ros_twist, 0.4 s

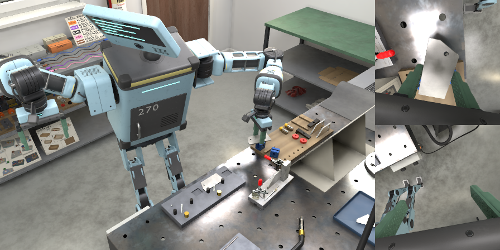R 337 -481 425, 0 0 -100, 0 -100 0, 110. L 363 353 123, 0 1 -100, -98 20 0, 50. Base. Camera 1329 -505 1125, -71 37 -59, 48 88 -2

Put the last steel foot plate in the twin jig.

right_twist: {linear: {x: 0.000, y: 0.000, z: 0.000}, angular: {x: 0.00, y: 0.00, z: 0.00}}
right_gripper: {position: 0.110}
left_twist: {linear: {x: 0.036, y: -0.226, z: 0.012}, angular: {x: -0.01, y: 0.01, z: 0.22}}
left_gripper: {position: 0.040}
cmd_vel: {linear: {x: 0.000, y: 0.000}, angular: {z: 0.000}}
